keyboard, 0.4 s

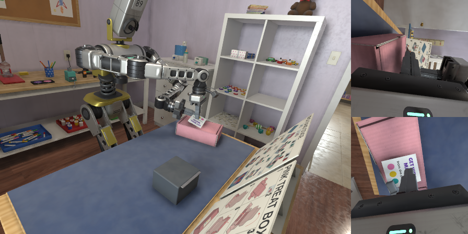R 152 369 859, 8 100 -4, -42 0 -91, 0. L 150 385 923, 95 13 -28, 7 -98 -20, 0. Base. Camera 494, 4 41 91, 99 -11 0

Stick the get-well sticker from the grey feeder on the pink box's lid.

R> d2 f38 w1 L> d1 f13 w2
